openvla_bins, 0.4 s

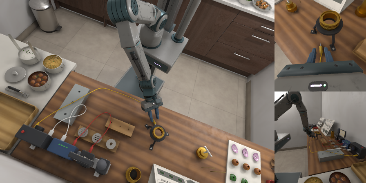R 97 151 903, 20 89 41, -88 34 -32, 28. Base. Camera 881, 14 -46 -88

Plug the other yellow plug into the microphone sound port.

128 130 129 128 128 128 52 128 128 128
